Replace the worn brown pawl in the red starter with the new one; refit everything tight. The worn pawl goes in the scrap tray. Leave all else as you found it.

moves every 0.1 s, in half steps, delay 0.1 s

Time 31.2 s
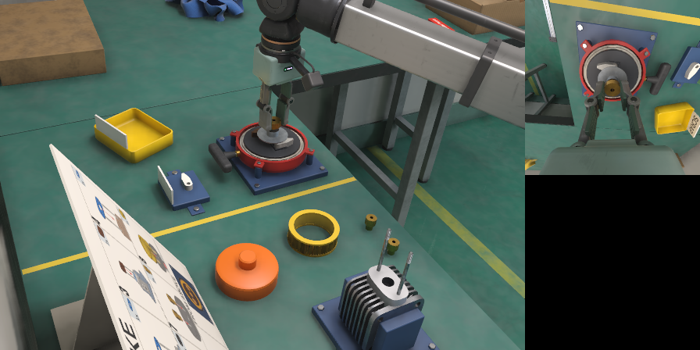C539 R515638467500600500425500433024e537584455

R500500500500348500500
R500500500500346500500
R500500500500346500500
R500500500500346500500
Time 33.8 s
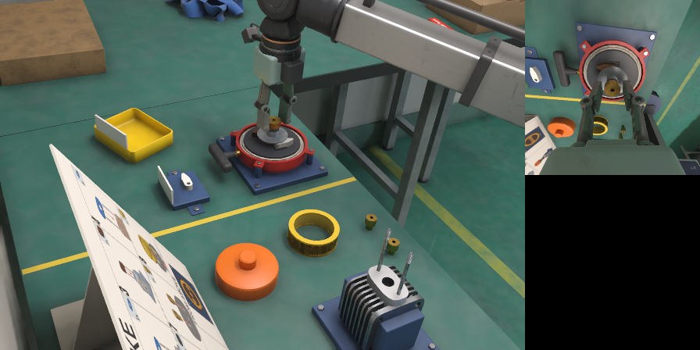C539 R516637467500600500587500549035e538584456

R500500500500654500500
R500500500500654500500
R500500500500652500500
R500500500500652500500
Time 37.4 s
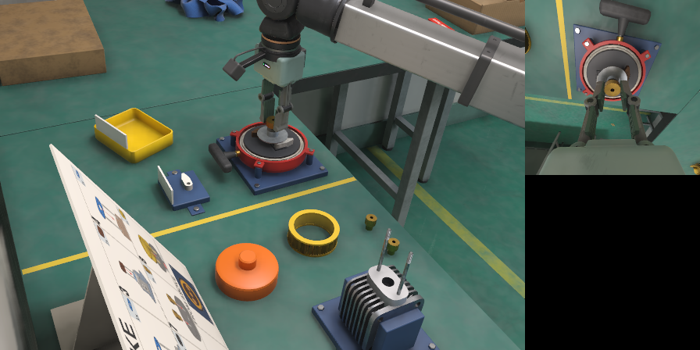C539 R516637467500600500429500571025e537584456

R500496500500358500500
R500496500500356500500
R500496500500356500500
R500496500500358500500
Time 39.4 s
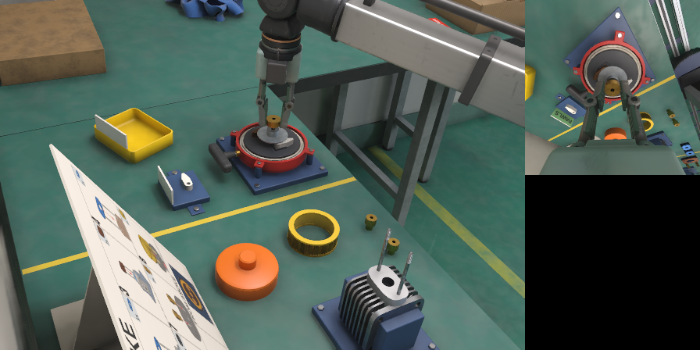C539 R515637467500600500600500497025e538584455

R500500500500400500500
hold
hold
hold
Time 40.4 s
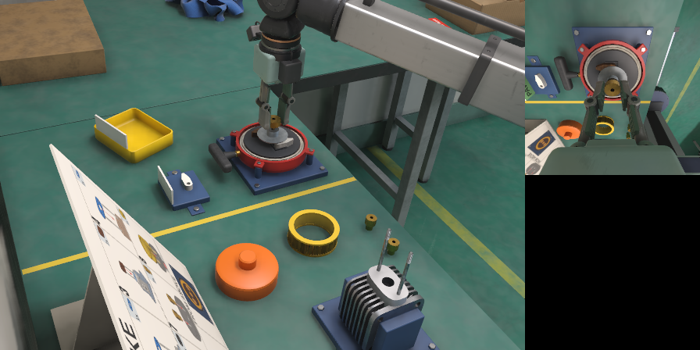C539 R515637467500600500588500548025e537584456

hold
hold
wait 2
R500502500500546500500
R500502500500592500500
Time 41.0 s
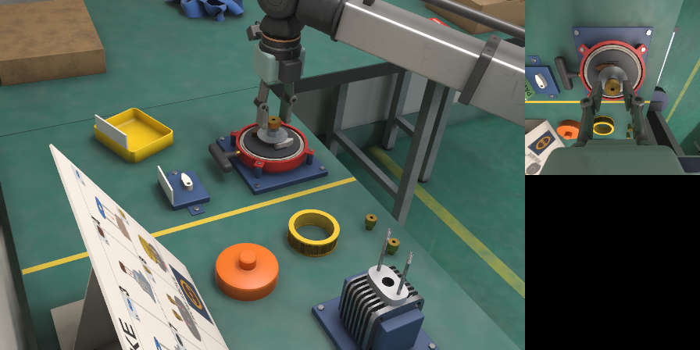C539 R515637467500600500588500548034e537583456

R500502500500632500500
R500502500500646500500
R500502500500652500500
R500502500500654500500
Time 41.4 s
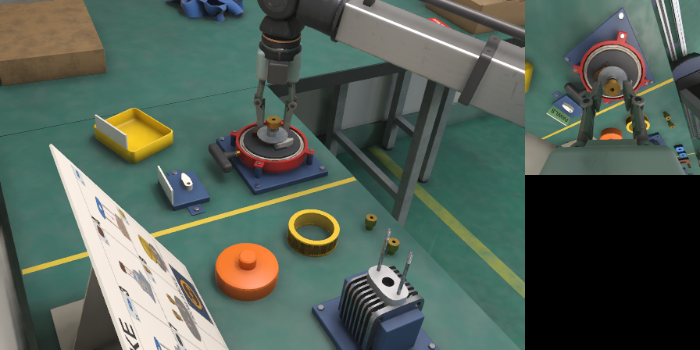C539 R515637467500600500598500483034e538584456

R500502500500654500500
R500500500500646500500
R500500500500606500500
R500500500500562500500
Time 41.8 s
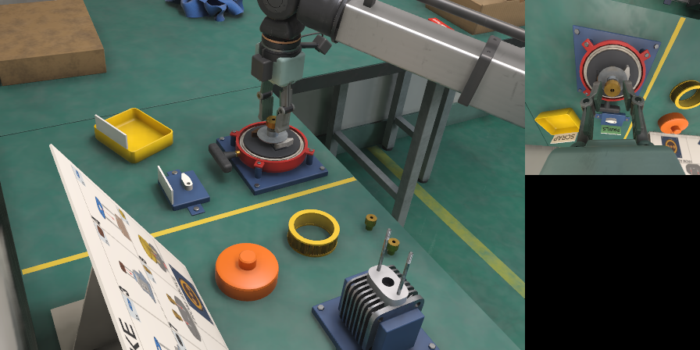C539 R515637467500600500554500416034e538584455

hold
R500500500500508500466
hold
hold
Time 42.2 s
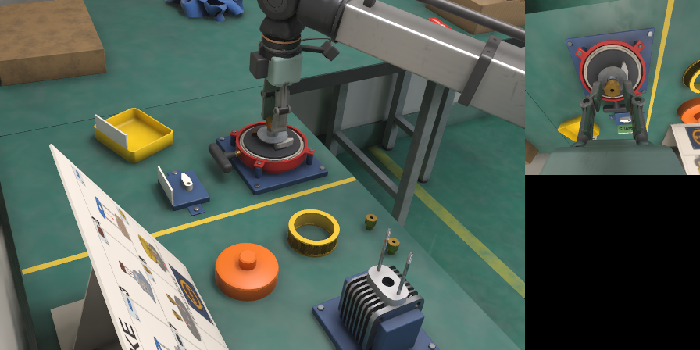C539 R515637467500600500538500408034e538584455

hold
hold
hold
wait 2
R500500500500452500500
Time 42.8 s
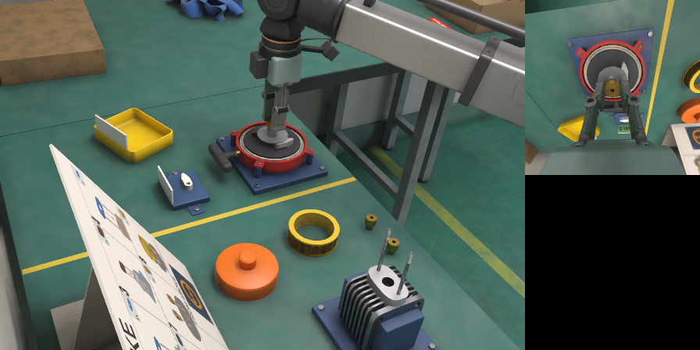C539 R515637467500600500539500408025e538584455

R500498500500406500500
R500498500500368500500
R500496500500354500500
R500496500500348500500
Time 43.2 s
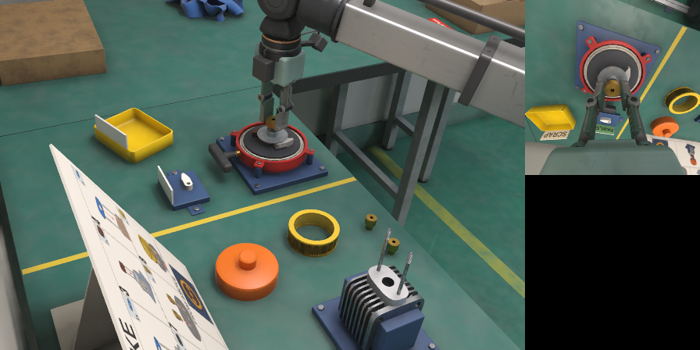C539 R515637467500600500577500436025e538584455

R500498500500354500500
R500498500500394500500
R500500500500438500500
hold
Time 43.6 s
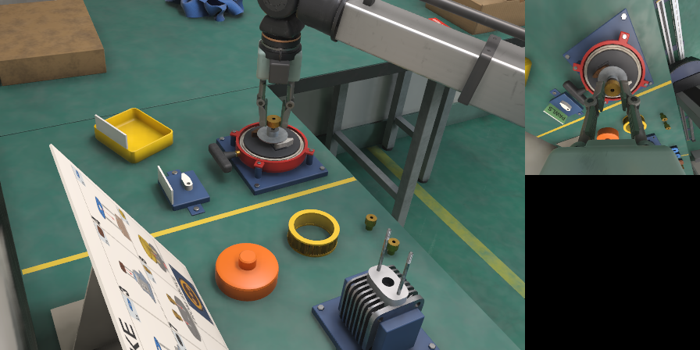C539 R515637467500600500600500502025e538583456

hold
hold
hold
R500486500
R498472501
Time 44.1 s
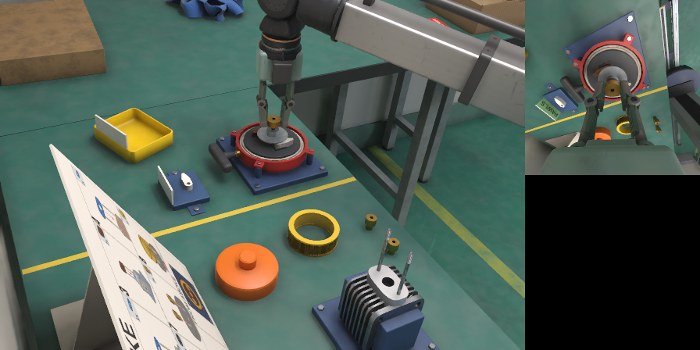C539 R515637467500600500600500509025e538584456

R491466512500498500500
R482474529500492500500
R463498557500484500500
R448520579500478500500
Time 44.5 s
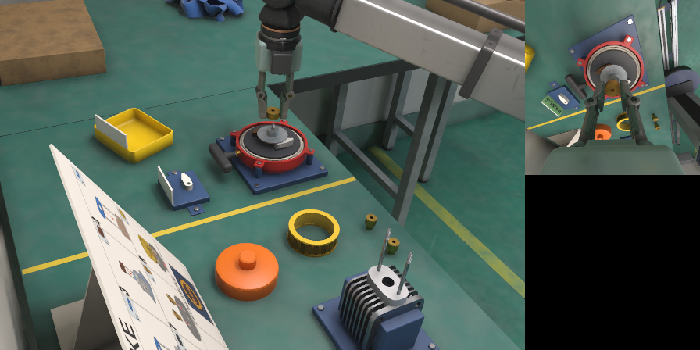C539 R514633468500600500599500510025e536580457

R436542595500474500500
R435560596500472500500
R441574586500470500500
R451586571501472502500
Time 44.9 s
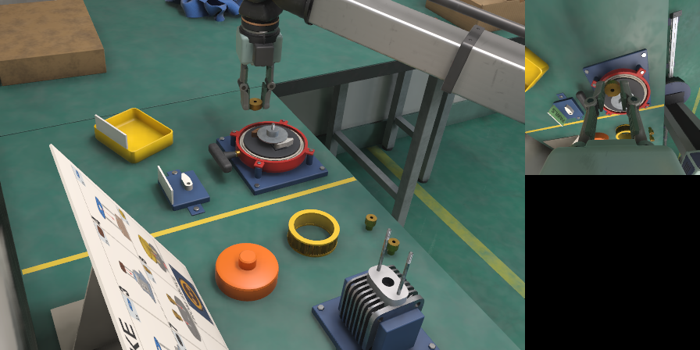C539 R506637482500600499597500523025e527584470

R468578550503478501500
R482564529503484501500
R492538511
R497520504500496500500
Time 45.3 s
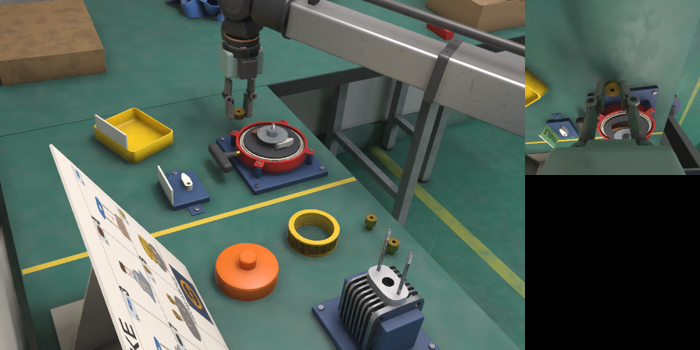C539 R499650491500600500593500536023e521595478

hold
hold
hold
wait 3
R501498497
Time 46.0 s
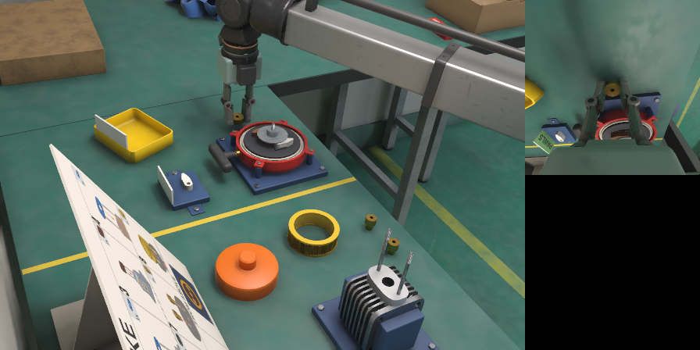C539 R499652492500600500593500537023e520597479

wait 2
R500500500
hold
R500508500
R500514500
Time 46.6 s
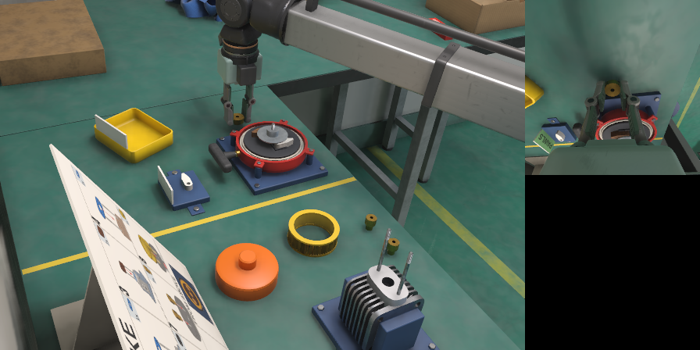C539 R499652492500600500593500537023e520597478

R500518500
R500516500
R500510500
hold
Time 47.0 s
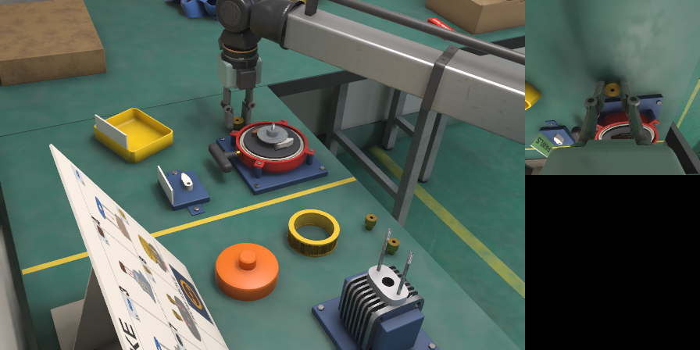C539 R499655492500600500593500537023e520599479

hold
hold
R500502500500500500512
hold
hold
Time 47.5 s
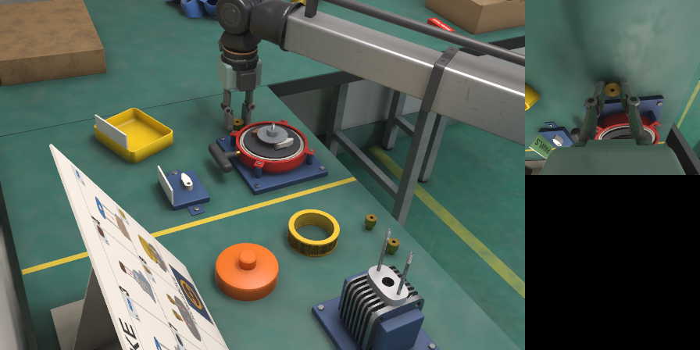C539 R499655492500600500593500537026e520600479

R500500500
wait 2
R500478500501498502500
R502456499505498504500
R509432488515492510500
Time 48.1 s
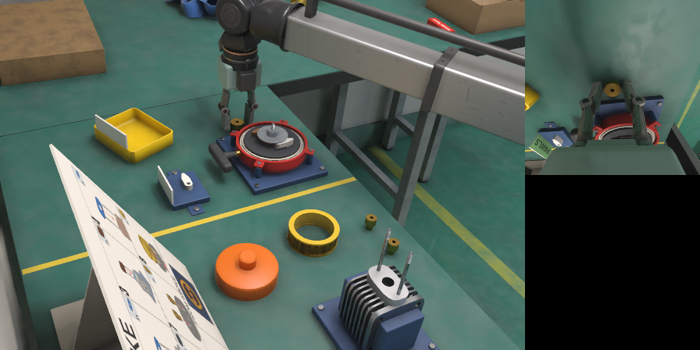C539 R499655492500600500593500537036e520599478

R519424473525488516500
R530428456532484521500
R538434442538482522500
R545446433540482521500
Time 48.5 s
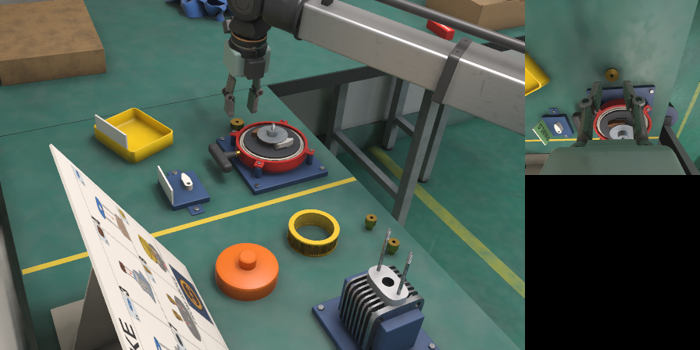C539 R501644488493599510590502543036e527590470

R548456427540482521500
R552464425540482521500
R552474425539484520500
R545486433534486515500
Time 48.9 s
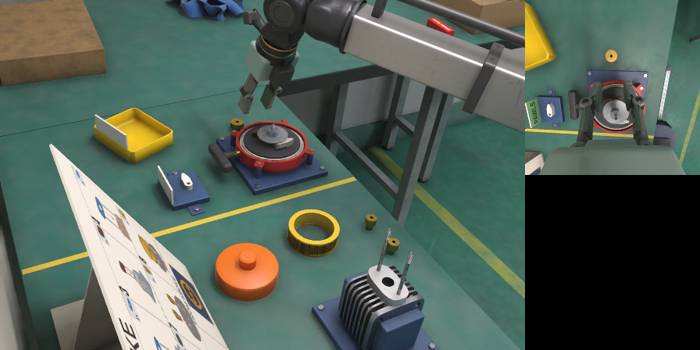C539 R509636477479593530585503552036e543586449

R534496446526490510500
R521502468516494507500
hold
hold
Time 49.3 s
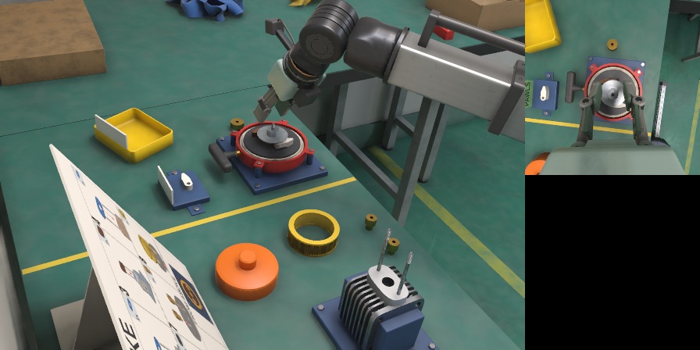C539 R515635468470585543582500558036e555589434

hold
hold
R501516502
R501532502
R500540500
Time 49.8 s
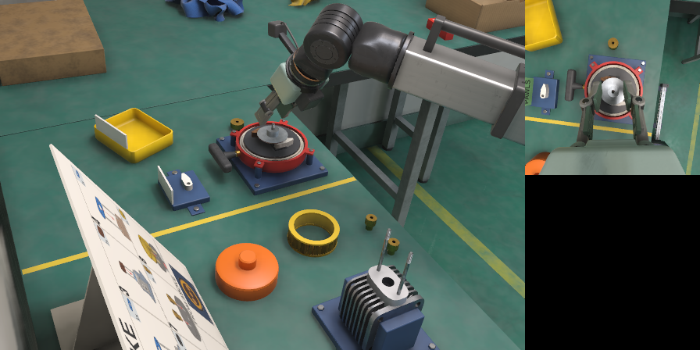C539 R515635467469585543582500558036e556590433

R500536500
hold
R500512500
hold
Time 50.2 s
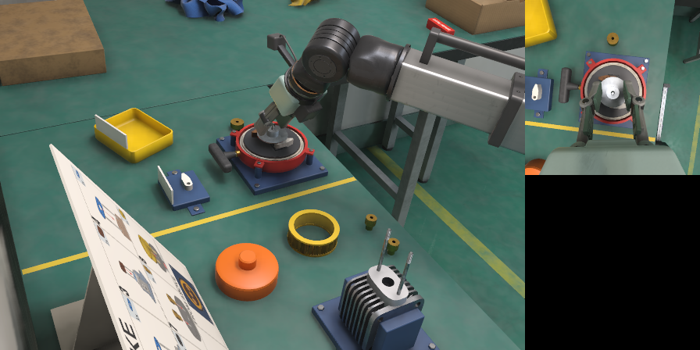C539 R515641467469585543582500558036e556595433

R500502500500500500465
hold
hold
hold
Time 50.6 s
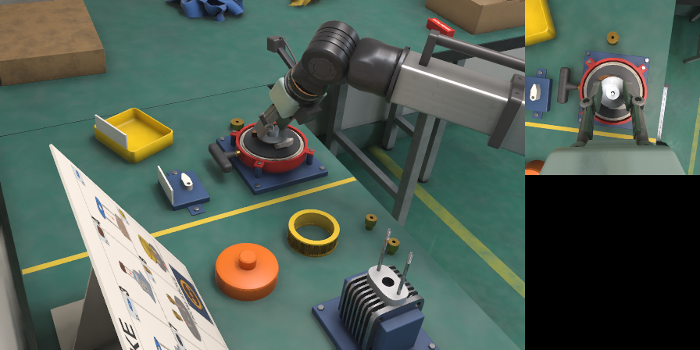C539 R515641467469585543582500558028e556595433

hold
hold
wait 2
R500480500
R500460500
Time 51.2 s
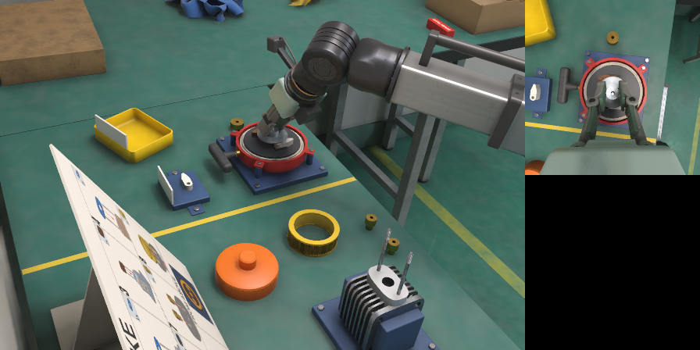C539 R515641467469585543582500558021e556595433

R500438500
R500434504
R495448532500502500500
R491474565
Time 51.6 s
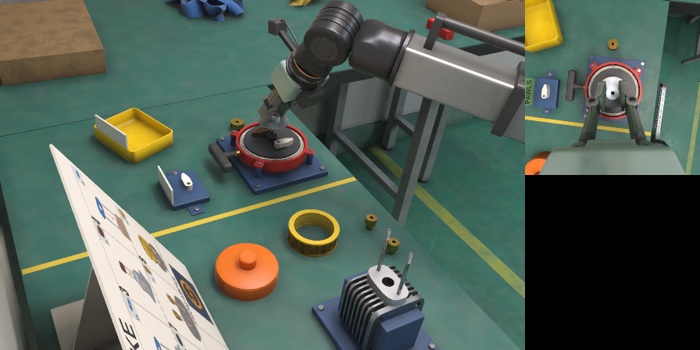C539 R515632468469585543582500558021e556589433

R485504600500504500500
R481528618500506500500
R481548625500508500500
R482564623500508500500
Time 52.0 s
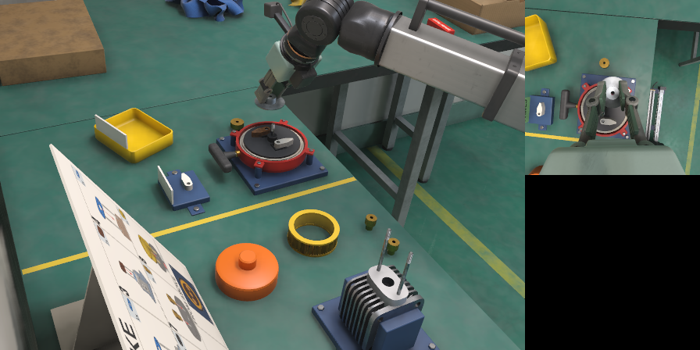C539 R513633483470585544583500556021e553587444

R484578610
R487586595503506501500
R491582565
R496566539502504499500
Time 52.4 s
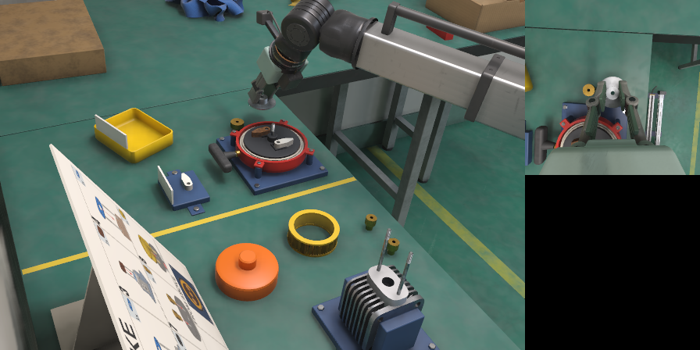C539 R510645500472585545585500553021e548597460

R498542517500502500500
R500520504
hold
hold
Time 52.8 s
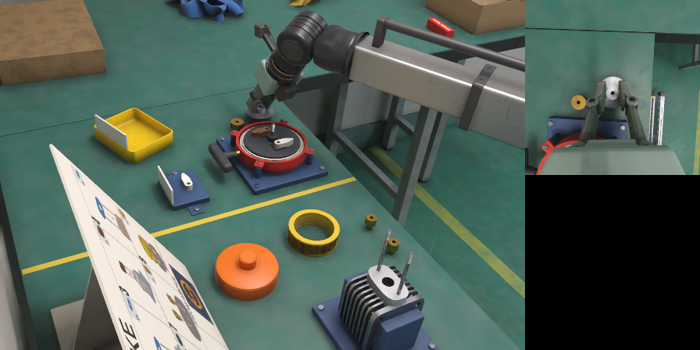C539 R510652503472585546586500552021e547604464

hold
R500508500
R500514500
R500518500
R500516500
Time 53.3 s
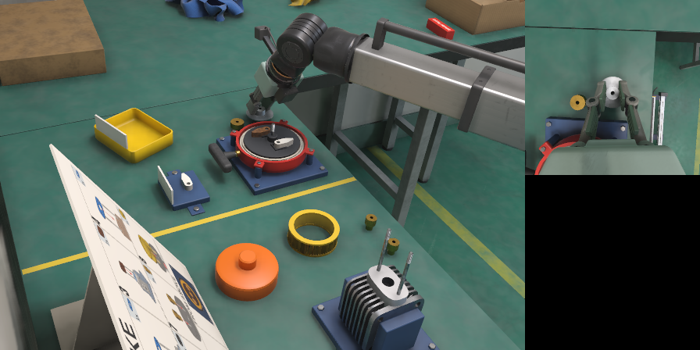C539 R510653503472585545586500552021e547605464

R500510500
hold
hold
hold
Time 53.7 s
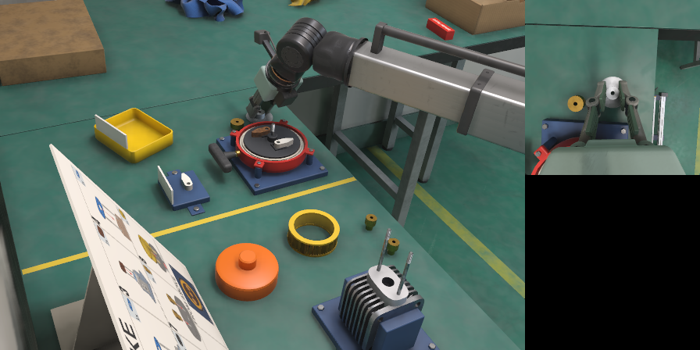C539 R510655503472585545586500552021e547607464

R500500500500500500510
hold
hold
hold
hold
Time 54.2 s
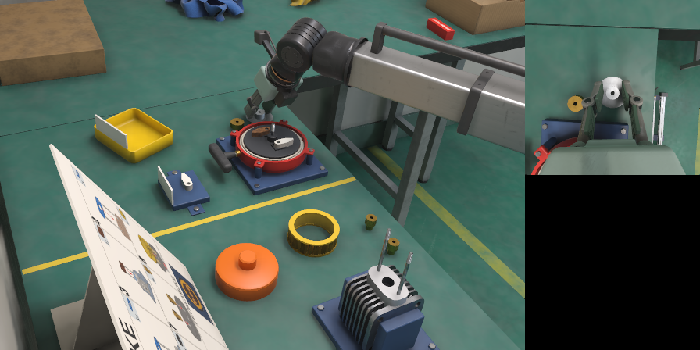C539 R510655503472585545586500552031e547607464

hold
R499480498
R499456494500502500521
R500432468500504500500
R500422438500506500500
R502428405500508500500
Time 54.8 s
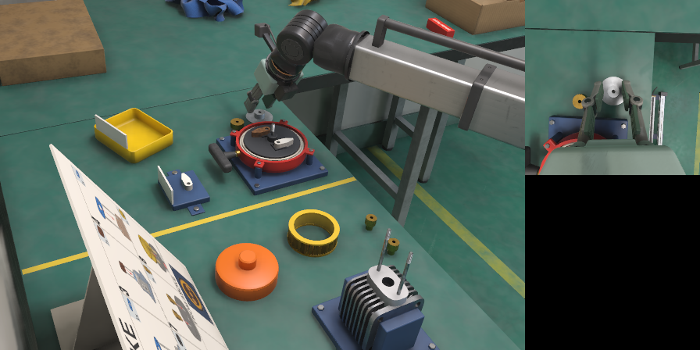C539 R510650502473585546586500551034e547603463

R500440385500508500500
R502458377500508500500
R500472378500508500500
R501488399
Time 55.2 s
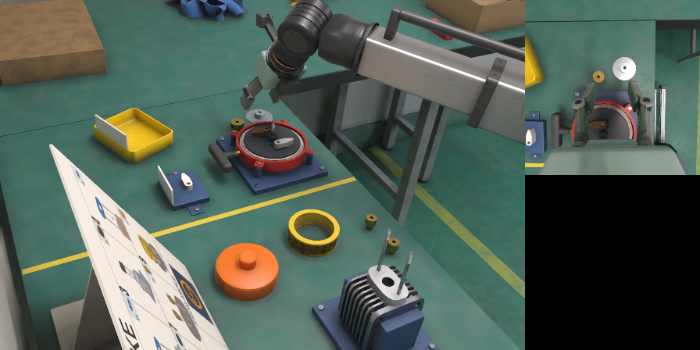C539 R510640486475585547588500548052e547594448

R501500424500504500500
R501504456
R500504479500502500500
hold
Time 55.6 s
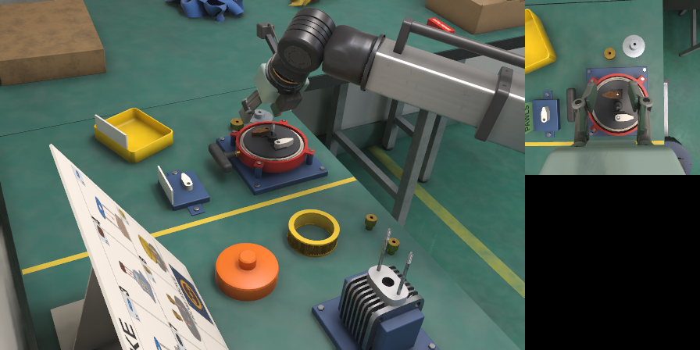C539 R510638472476584548589500545052e547593435

hold
hold
R500514500
R500528500
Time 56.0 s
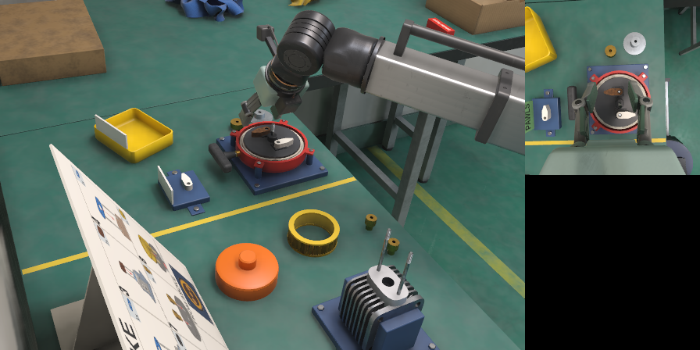C539 R510638471476584548590500545052e547593434

R500534500
R500530500
R500518500
hold
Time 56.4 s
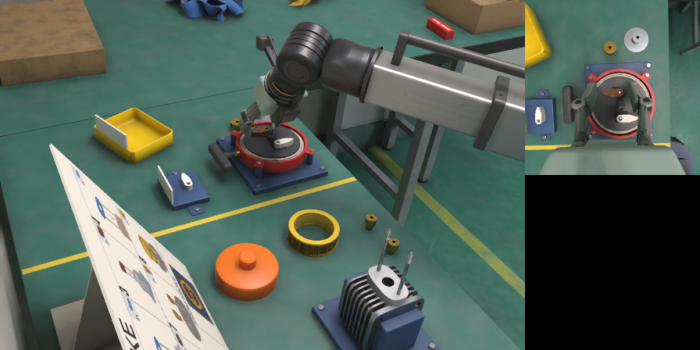C539 R510643471476585548589500545052e547597434

hold
R500502500499500498460
R500500500499500498460
R500500500500500500460
hold
